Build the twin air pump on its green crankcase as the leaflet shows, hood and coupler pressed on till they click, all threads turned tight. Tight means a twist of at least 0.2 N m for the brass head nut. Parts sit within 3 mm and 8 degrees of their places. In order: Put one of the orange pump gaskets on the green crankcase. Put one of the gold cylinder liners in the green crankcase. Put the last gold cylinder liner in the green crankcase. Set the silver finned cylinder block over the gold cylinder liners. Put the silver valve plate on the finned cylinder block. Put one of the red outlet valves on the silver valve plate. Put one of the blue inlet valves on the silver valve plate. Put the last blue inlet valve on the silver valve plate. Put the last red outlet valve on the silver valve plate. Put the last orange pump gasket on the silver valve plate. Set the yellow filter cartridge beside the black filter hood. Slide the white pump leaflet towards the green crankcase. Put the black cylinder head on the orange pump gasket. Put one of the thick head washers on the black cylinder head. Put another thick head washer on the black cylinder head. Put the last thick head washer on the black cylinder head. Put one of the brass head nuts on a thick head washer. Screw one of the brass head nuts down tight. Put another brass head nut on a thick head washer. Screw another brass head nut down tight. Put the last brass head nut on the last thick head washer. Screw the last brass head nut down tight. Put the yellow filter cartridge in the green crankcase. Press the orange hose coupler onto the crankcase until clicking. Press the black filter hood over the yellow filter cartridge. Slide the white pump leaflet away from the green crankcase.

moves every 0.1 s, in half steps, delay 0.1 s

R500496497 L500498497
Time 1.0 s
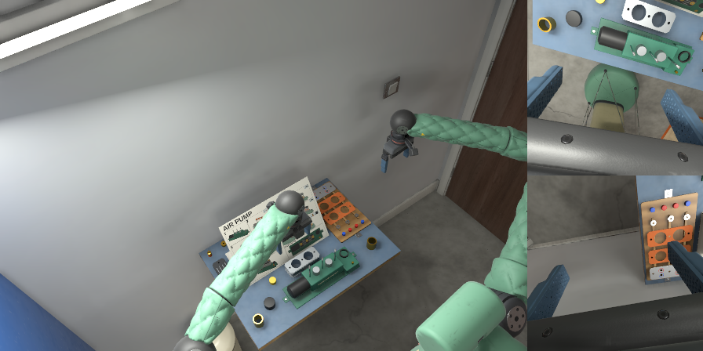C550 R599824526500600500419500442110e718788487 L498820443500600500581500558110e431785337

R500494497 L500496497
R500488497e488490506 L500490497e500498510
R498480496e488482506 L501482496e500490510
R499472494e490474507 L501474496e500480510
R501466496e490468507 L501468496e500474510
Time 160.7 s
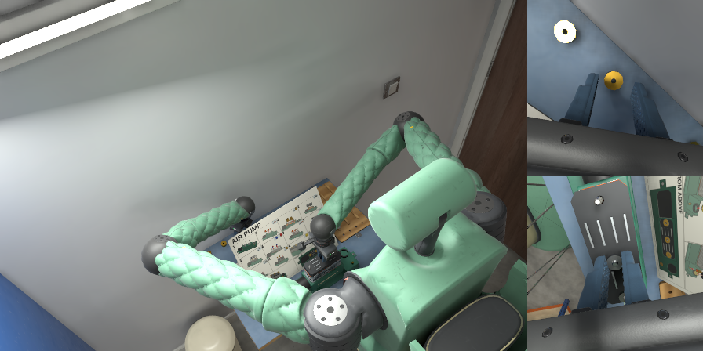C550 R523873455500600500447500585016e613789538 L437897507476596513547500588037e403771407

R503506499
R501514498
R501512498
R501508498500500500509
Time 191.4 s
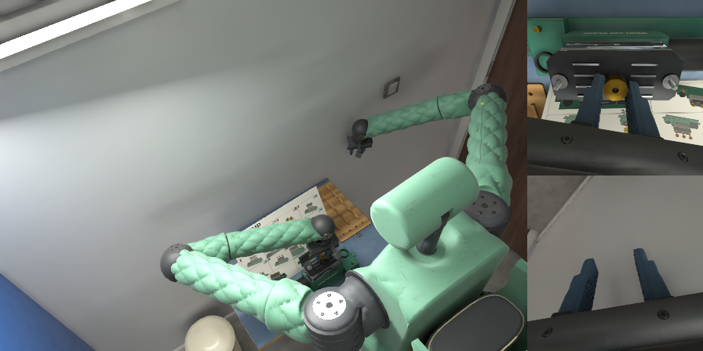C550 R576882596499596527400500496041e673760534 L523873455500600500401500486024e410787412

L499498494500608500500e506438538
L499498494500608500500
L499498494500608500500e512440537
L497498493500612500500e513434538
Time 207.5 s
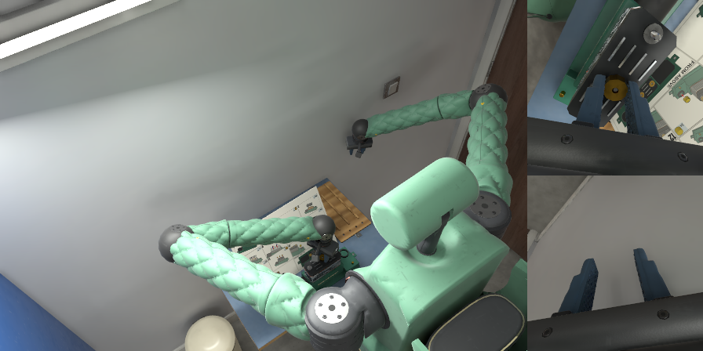C550 R576881596499596527400500496041e673760534 L523874455500600500433500574023e412772421

L496498495500612500500
L496498495500612500500e527430542
L496498495502612501500
L498498496502612501500
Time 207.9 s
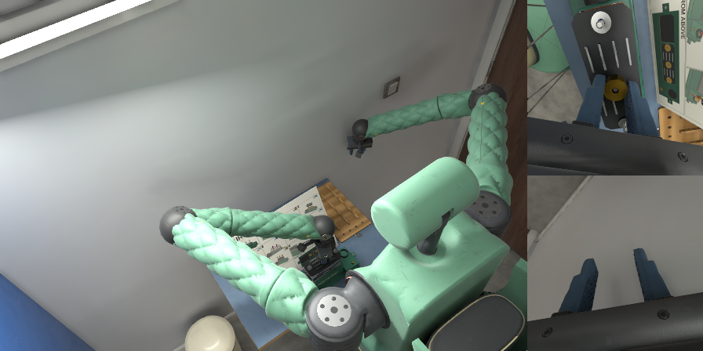C550 R576881596499596527400500496041e673760534 L524874455501600500497500600023e415761427

L498498496502612501500e539434543
L498498496502610501500
L498498496502614501500
L498498496502610501500e549432542
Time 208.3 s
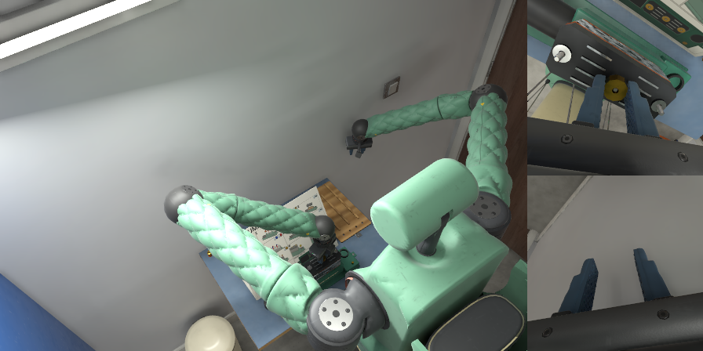C550 R576881596499596527400500496041e674760533 L523874455501600500577500564023e424744437

L498498496502612501500
L499498497502610501500
L499498497502612501500e563432542
L499498497502610501500
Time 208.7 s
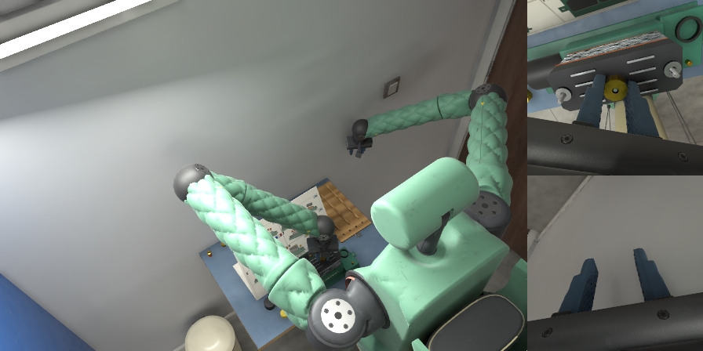C550 R576882596499596527400500496041e673760534 L523874455500600499600500498023e432734443

L499498497502612501500e579430544
L499498497503604499500
L499498497500568500500
L501498496500526500510
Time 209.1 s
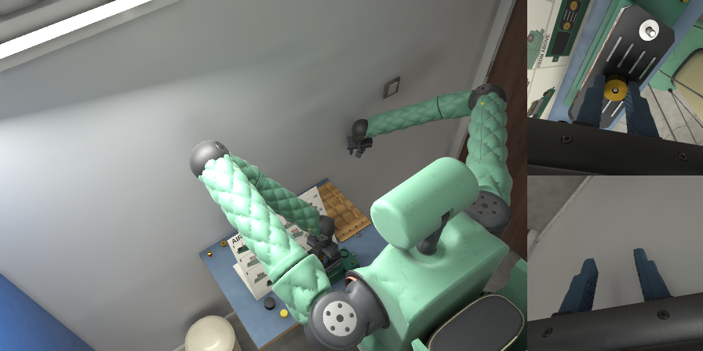C550 R576881596499596527400500496041e673760534 L523874455500600500569500428023e446720451

L501498496500504500509
hold
hold
hold
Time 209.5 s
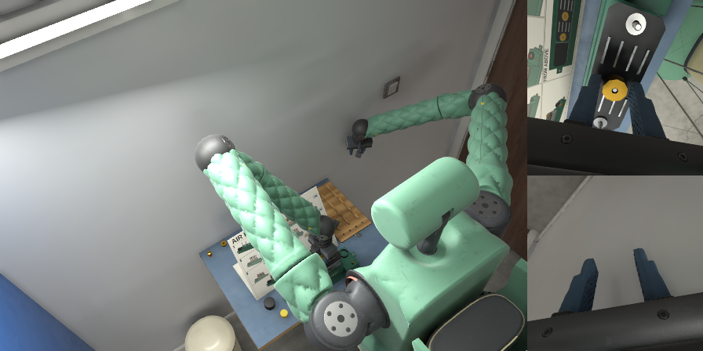C550 R576881596499596527400500496041e673760534 L523874455500600499560499420032e449718452

hold
hold
L499498497502458501500e475526490
L499498497502414501500
L498500496501394498500e427564465
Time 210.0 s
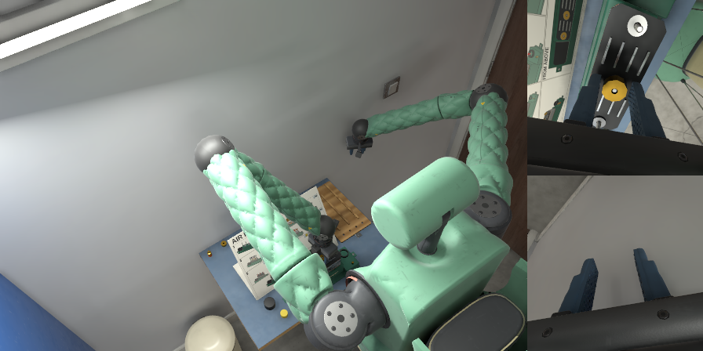C550 R576881596499596527400500496041e673760534 L523874455500600500569500427032e447719452

L496500495501394498500
L498500496500396500500
L502498497500394500500e446566466
L504498498500394500500
